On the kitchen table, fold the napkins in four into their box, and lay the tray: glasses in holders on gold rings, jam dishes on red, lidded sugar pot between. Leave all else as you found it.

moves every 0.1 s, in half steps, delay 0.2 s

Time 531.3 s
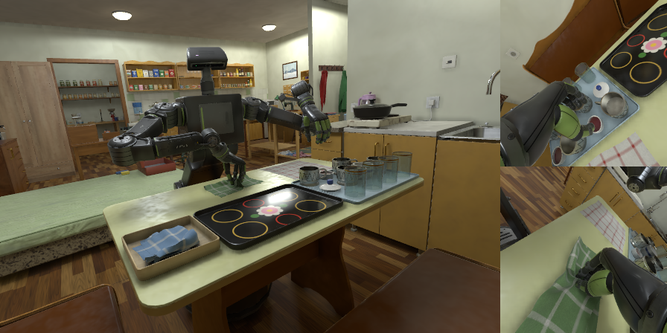C513 R478578513500600500575500566000t517538625i524550626m504550626r488547622l473549610e391531470 L561539508500600500457500590043t514482624i521424625m504424625r488423621l472421609e575534589

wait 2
R497500503
R497494503
R498480501
R497466500
R498460501
R497460503
R498460501
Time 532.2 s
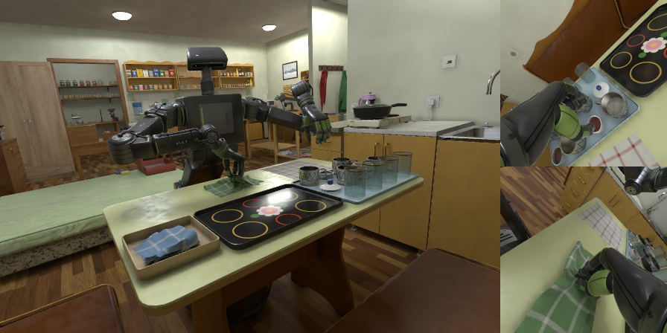C513 R478573513500600500575500566000t517538625i524551626m504550626r488547622l473549610e391529469 L561539508500600500457500590043t514482624i521424625m504424625r488423621l472421609e575534589

R498462501
R498470501
R498482501
R498490501
R498496501
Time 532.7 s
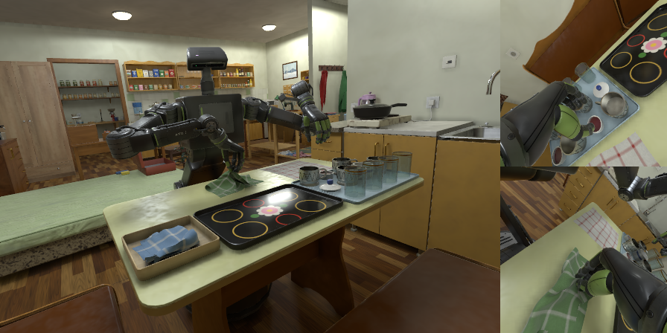C513 R478565513500600500575500566000t516539625i524551626m504549625r488547622l473549610e392525468 L561539508500600500457500590043t514482624i521424625m504424625r488423621l472421609e575534589

hold
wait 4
R498502501
R498506501
R498514501
R498520501
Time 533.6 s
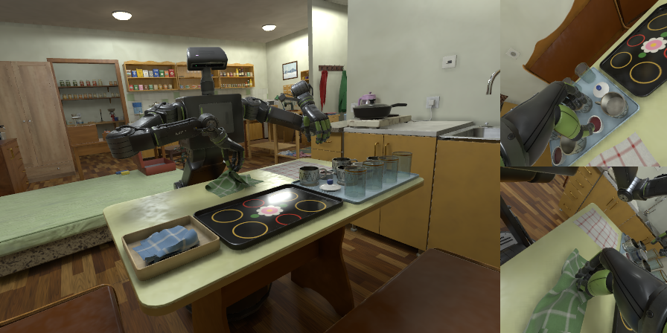C513 R478565513500600500575500566000t516539625i524551626m504549625r488547622l473549610e392525468 L561539508500600500457500590043t514482624i521424625m504424625r488423621l472421609e575534589

R497522500
R499524498
R500524500
R500524500
R498522501
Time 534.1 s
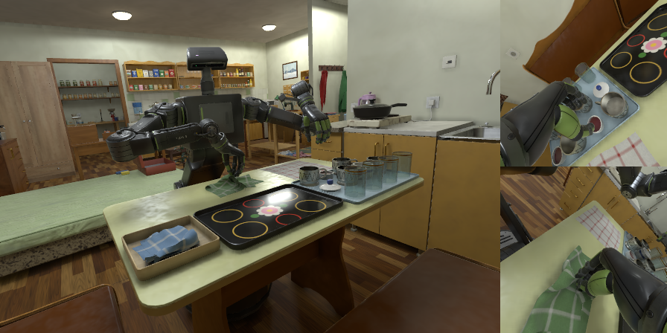C513 R478570513500600500575500566000t516539625i524551626m504549625r488547622l473549610e392528469 L561539508500600500457500590043t514482624i521424625m504424625r488423621l472421609e575534589

R498520501
R499516498
R499510498
R498506501
R498504501
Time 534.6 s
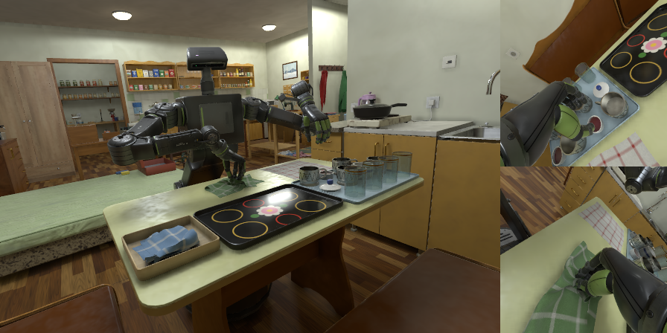C513 R478576513500600500575500566000t516539625i524551626m504549625r488547622l473549610e391531470 L561539508500600500457500590043t514482624i521424625m504424625r488423621l472421609e575534589

hold
hold
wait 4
R498500501
R498504501
R498506501
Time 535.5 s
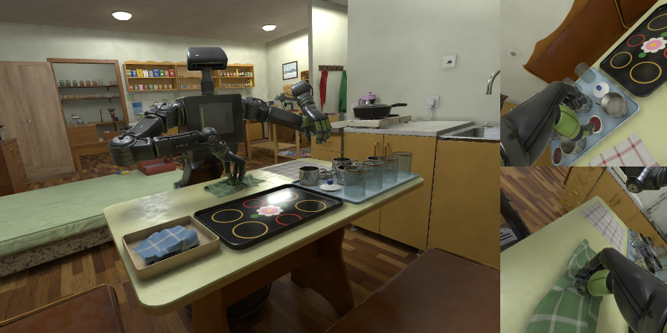C513 R478577513500600500575500566000t516539625i524551626m504549625r488547622l473549610e391532470 L561539508500600500457500590043t514482624i521424625m504424625r488423621l472421609e575534589

hold
Rt501517493i496490496m500496498r500501500l499501500
Rt500509496i497497498m500502499r499506500l499505500
Rt499499499i498506500m500508500r500507499l499510500
Rt500495500i499508500m500510501r500511500
